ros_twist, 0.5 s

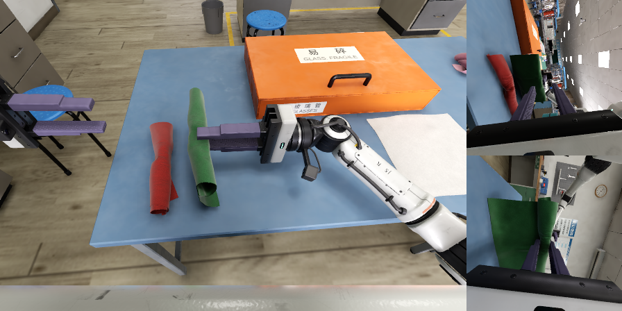R 413 57 123, -8 100 4, 0 -4 100, 24. L 431 259 167, 9 -99 -9, 1 -9 100, 46. Base. Head 0 55. Camera 142 0 453, 57 0 -82, 0 -100 0

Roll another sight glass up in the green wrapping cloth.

right_twist: {linear: {x: 0.003, y: -0.031, z: 0.065}, angular: {x: 0.32, y: 0.02, z: 0.00}}
right_gripper: {position: 0.017}
left_twist: {linear: {x: 0.000, y: 0.000, z: 0.000}, angular: {x: 0.00, y: 0.00, z: 0.00}}
left_gripper: {position: 0.046}
cmd_vel: {linear: {x: 0.000, y: 0.000}, angular: {z: 0.000}}
head: {pan: 0.00, tilt: 0.00}
